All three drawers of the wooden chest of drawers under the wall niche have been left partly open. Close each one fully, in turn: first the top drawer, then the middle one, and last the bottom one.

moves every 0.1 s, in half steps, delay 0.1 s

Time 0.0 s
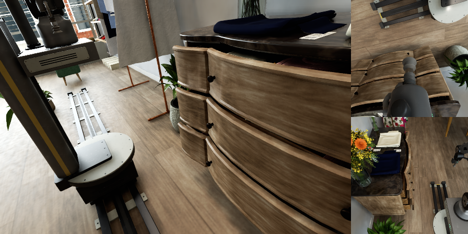C530 R417503392500600500448500586040e379399449

hold
B500497500
B500490500
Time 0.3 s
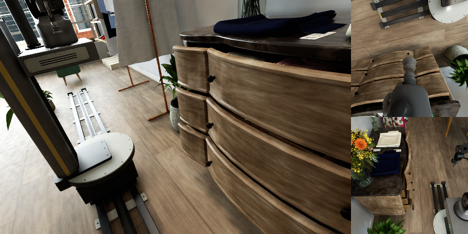C530 R417503392500600500448500586040e379399449

B500480500
B500470500
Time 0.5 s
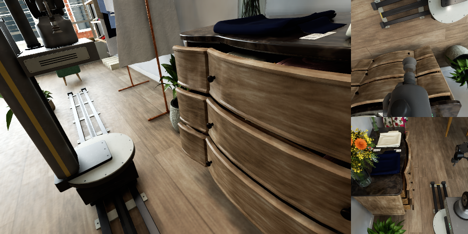C530 R418503389500600500448500586040e380399448

B500461500
B500453500
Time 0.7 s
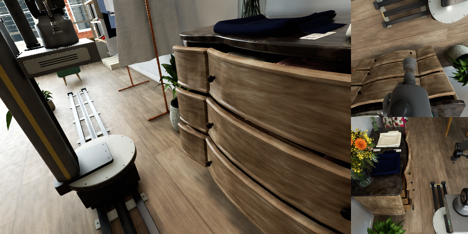C530 R422503383500600500448500586040e384399442

B500446500
B500441500
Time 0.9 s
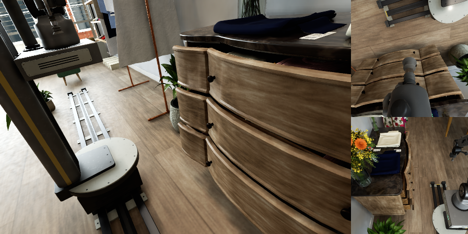C530 R428503373500600500448500586040e389399434

B500437500
B500435500
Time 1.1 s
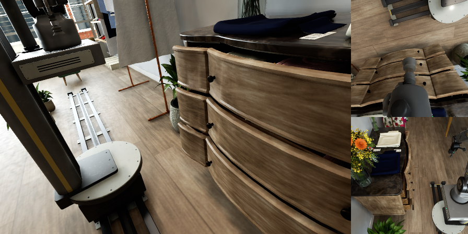C530 R435503362500600500448500586040e396399422

B501434501
B501435501
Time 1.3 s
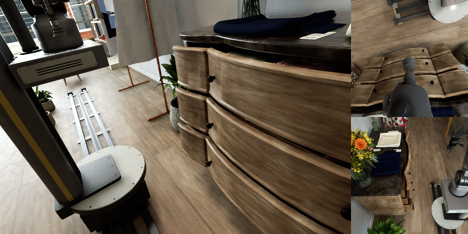C530 R443503349500600500448500586040e403399410

B499438500
B499441500
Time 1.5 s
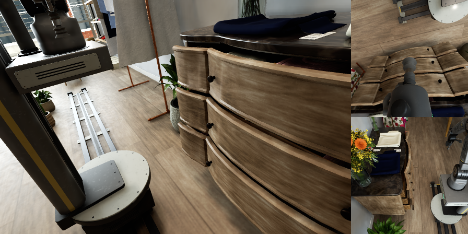C530 R451503337500600500448500585040e411399397

B501446500
B501453500
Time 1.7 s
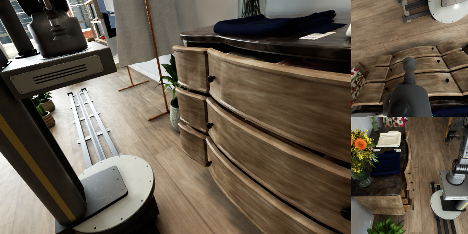C530 R457503325500600500448500585040e418399385

B499461500
B500469500
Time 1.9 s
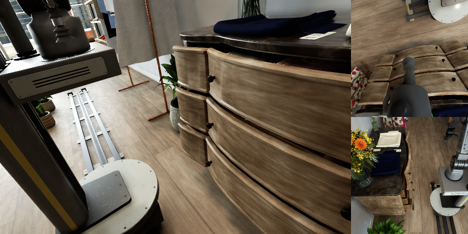C530 R462503317500600500448500585040e424399376

B501479500
B500489500
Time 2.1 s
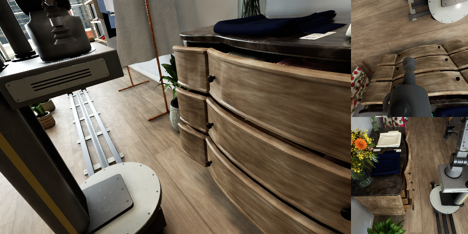C530 R466503311500600500448500586040e428399370

hold
hold
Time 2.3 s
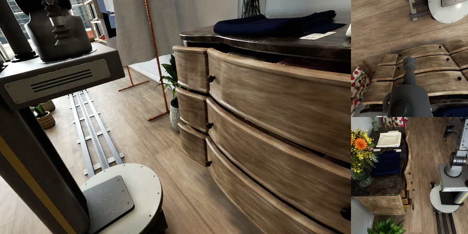C530 R467503310500600500448500586040e429399367

B500500500
R500504500
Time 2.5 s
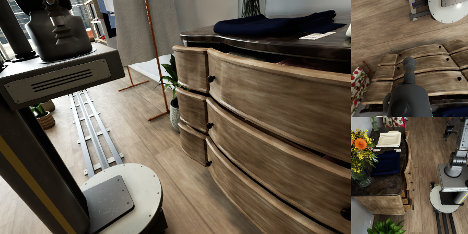C530 R466503310500600500448500586040e429399368

R500514500e500514500
R500524500e500526500
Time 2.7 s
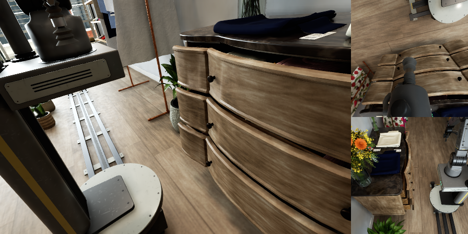C530 R467504310500600500448500585040e429399367

R500532500e498534502
R500540500e500540500
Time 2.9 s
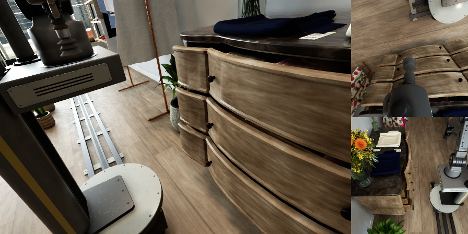C530 R467507310500600500448500586040e429402367

R500548500e502544498
R500552500e503544494
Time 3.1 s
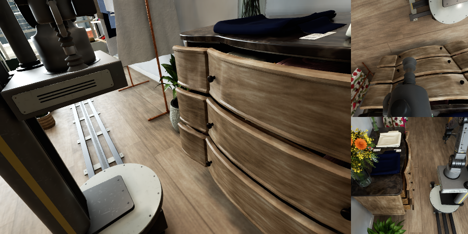C530 R467512310500600500448500586040e429406367

R500546500e501540496
R500538500e500538500
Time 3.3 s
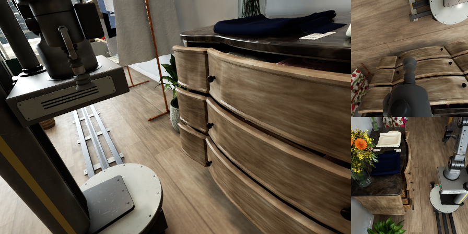C530 R467518310500600500448500585040e430411366

R500534500e498538502
R500538500e500540502
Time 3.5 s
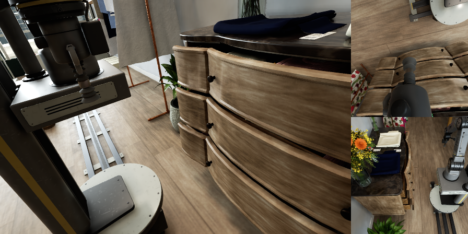C530 R467522310500600500448500585040e430416366

R500542500e500540500
R500538500e500540500
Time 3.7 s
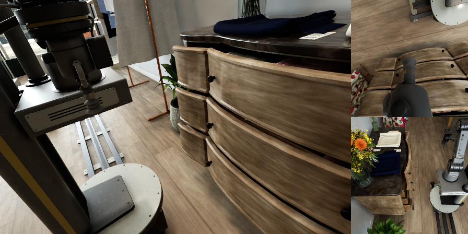C530 R467527310500600500448500585040e430420367

R500538500e500540500
R500538500e500540500
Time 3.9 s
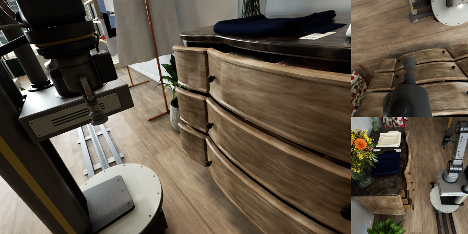C530 R467531310500600500448500586040e430425366

R500540500e500540500
R500540500e500540500
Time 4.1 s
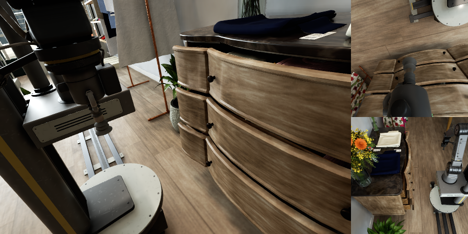C530 R467535310500600500448500586040e430429366

R500542500e500540500
R500540500e500540500
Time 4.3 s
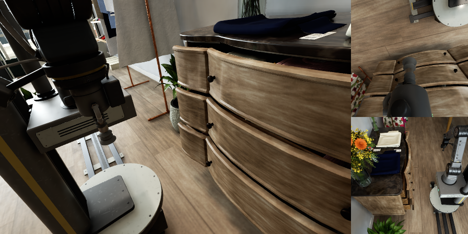C530 R467540310500600500448500586040e430434366

R500538500e500540500
R500538500e500540500
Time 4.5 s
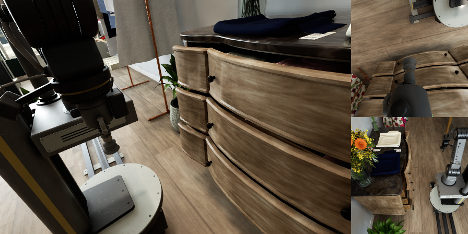C530 R467544310500600500448500585040e430438366

R500538500e500540500
R500538500e500540500
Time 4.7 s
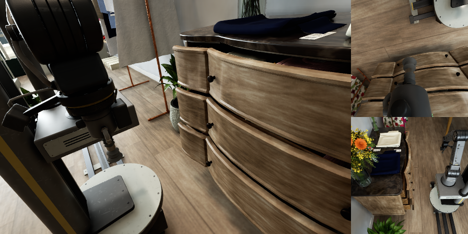C530 R467549310500600500448500586040e430443366

R500540500e500540500
R500538500e500540502
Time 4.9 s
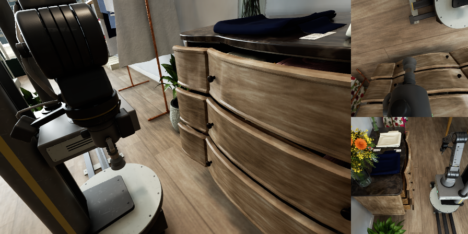C530 R467553310500600500448500586040e430447367

R500530500e497538506
R500518500e497528506
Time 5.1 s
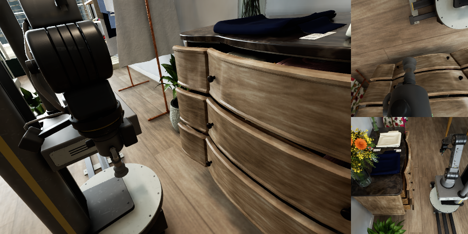C530 R467557310500600500448500585040e430452367

R500508500
R500504500
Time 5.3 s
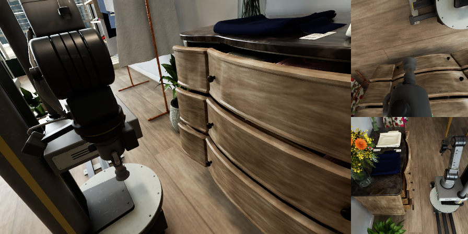C530 R467559310500600500448500586040e429455368

hold
hold
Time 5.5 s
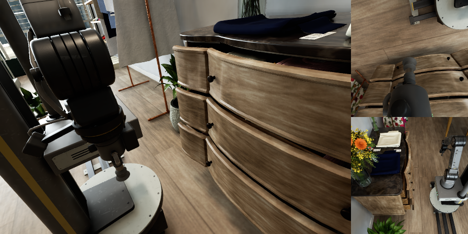C530 R467559310500600500448500586040e429455368

hold
R531500518511506493500
R561500539522514483500
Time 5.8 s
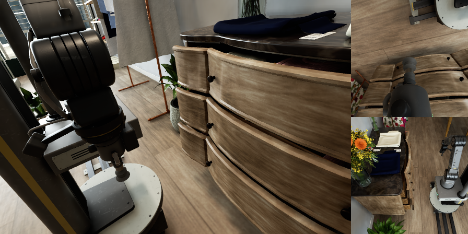C530 R467559310500600500448500586040e429455367

R573502547526516481500
R573502547528516480500
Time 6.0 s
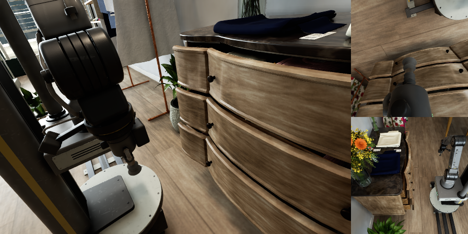C530 R473559314506599508452496588040e430456366

R571502549528516480500
R569502550528518480500
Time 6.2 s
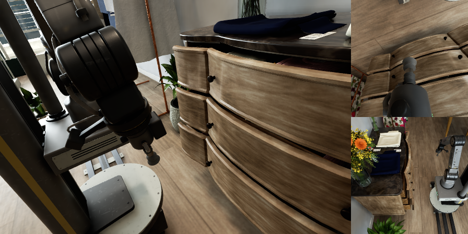C530 R482559320514597518457490590040e432457364

R569502552528518480500
R571502551528516480500
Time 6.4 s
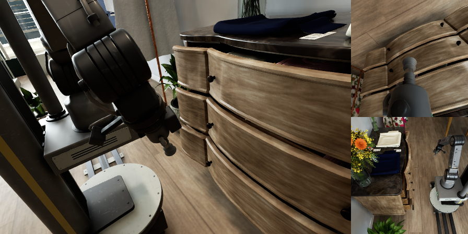C530 R489559325523594526463484591040e433458363

R569502552526516481500
R569502552525516479500
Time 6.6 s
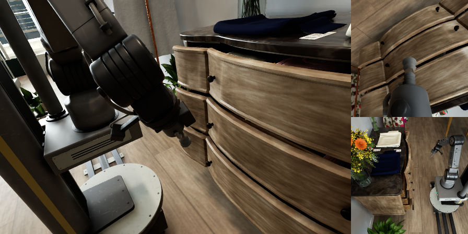C530 R497559331531589534467477591040e435459361

R569502552527516478500e506518471
R569502550528518480500e506520467
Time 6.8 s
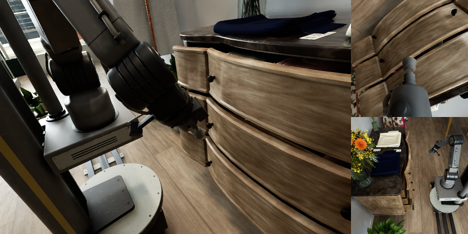C530 R505560337540582540470470591040e436460359

R567502552528518480500
R569502552527516478500
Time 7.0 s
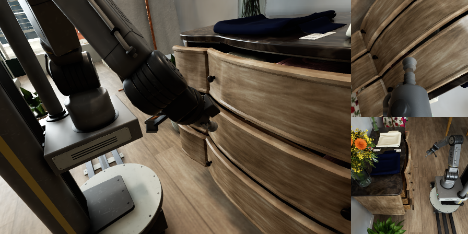C530 R513560342549574546474463589040e437462355

R569502552525516479500
R569502552526518481500
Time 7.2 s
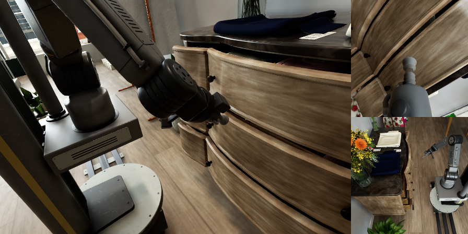C530 R521560348557565550476455586040e438465351

R569504550528518480500
R571504549528516480500
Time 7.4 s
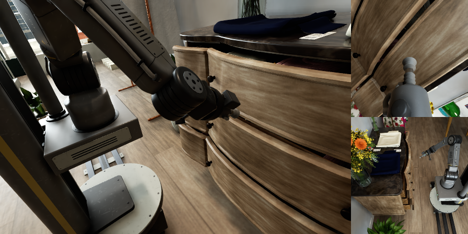C530 R529560354565556552478449583040e440469347

R571502547526516481500
R571500547526516481500
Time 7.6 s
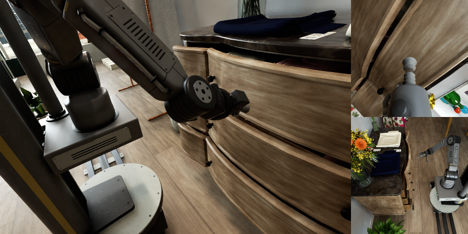C530 R537561360572545553479442578040e443474342

R564500542522514483500
R557502537515512488500
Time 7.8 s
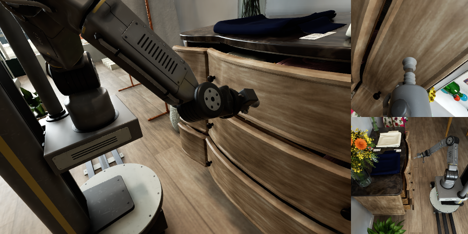C530 R544560365578534552479435574040e446480337

R553500534507506493500
R550500532
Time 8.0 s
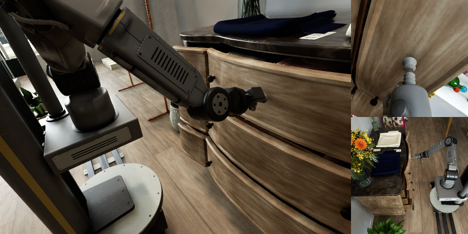C530 R551561369582527551479432570040e449485335

R555498535e537524505
R562498540500500500500
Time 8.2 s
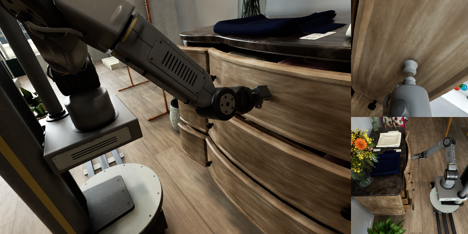C530 R556561371582526550479432570040e453488335

R553498538
R544498531
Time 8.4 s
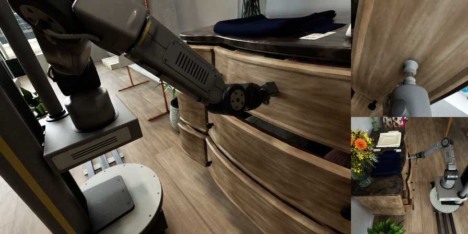C530 R562561375583526550479431570040e458491336

R533498522
R522500515
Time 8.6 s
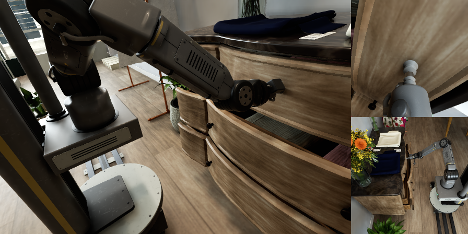C530 R567561379583526550479431570040e461492338

R513500510
R509500507
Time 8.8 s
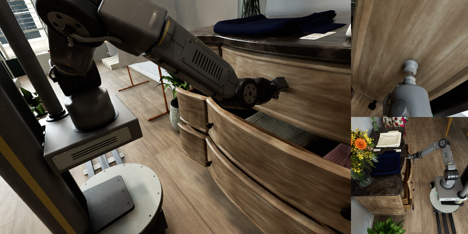C530 R569561380583526550479431570040e463493339

R509498507
R509498507
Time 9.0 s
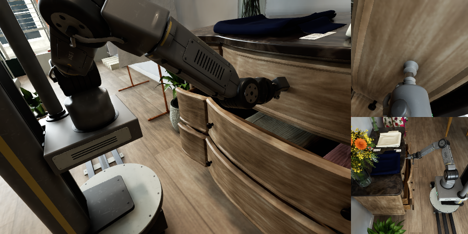C530 R570561380583526550479431570040e463493339

R509498507
R509498507
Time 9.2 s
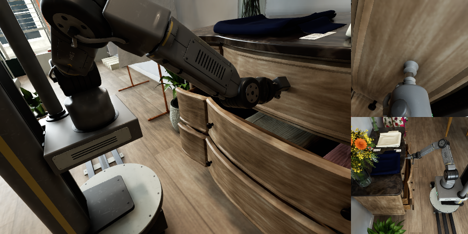C530 R571561381583526550479431570040e464493339

hold
hold
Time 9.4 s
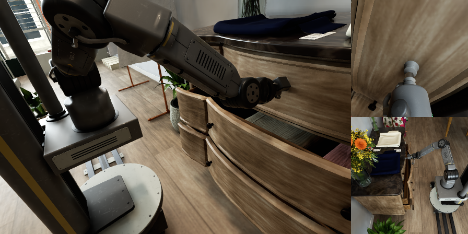C530 R571561381583526550479431570040e464494339

R483500492
R457504475e467488482
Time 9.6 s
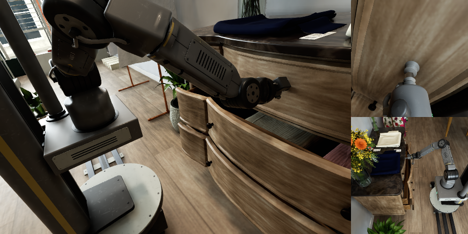C530 R571561381583526550479431570040e464494339

R434518458e454490474
R421532452e452494472
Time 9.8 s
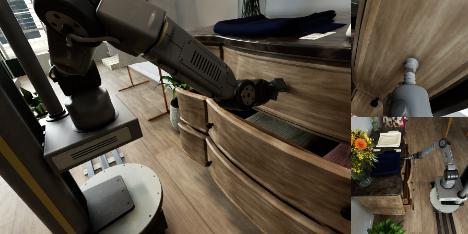C530 R566561378583526550479431570040e461492337

R421544454e458504469
R428556455
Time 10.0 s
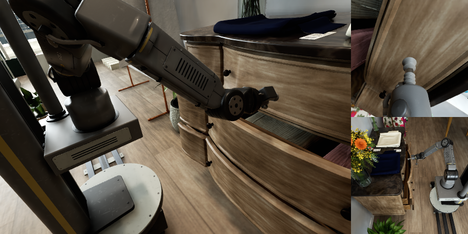C530 R558565373583526550479432570040e455492334

R436568460
R443576467
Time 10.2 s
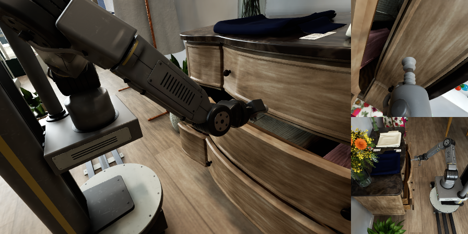C530 R549571368583526550479432570040e451493331

R452586472
R463592479e498570468
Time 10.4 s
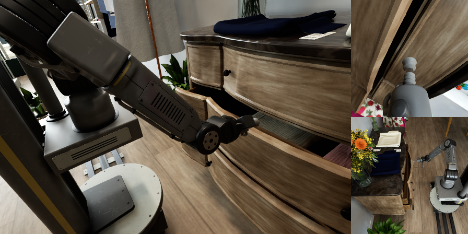C530 R543579364583526550479432570040e450498327

R478598487
R491600493
